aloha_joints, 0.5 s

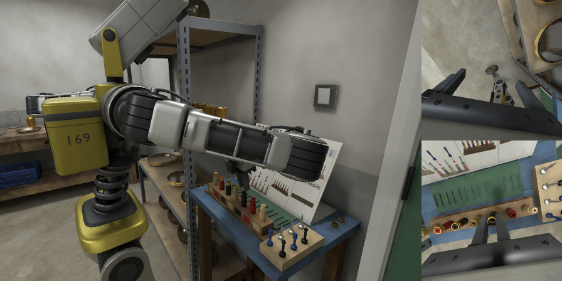R joints 72 43 -89 122 58 -86 -96, 394 -134 120, 26 -2 -97, -7 -100 0, 18. L joints 94 139 -106 134 -101 83 -133, 120 471 144, 0 0 -100, 78 -63 0, 110. Torso joints 485. Base. Camera -79 -628 482, 54 80 -28, 83 -56 -2
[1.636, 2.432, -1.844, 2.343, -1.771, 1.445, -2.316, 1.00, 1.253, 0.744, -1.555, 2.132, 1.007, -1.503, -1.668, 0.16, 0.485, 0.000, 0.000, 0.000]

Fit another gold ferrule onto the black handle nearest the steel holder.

[1.636, 2.433, -1.844, 2.343, -1.771, 1.445, -2.316, 1.00, 1.242, 0.746, -1.561, 2.123, 0.994, -1.489, -1.674, 0.00, 0.485, 0.000, 0.000, 0.000]
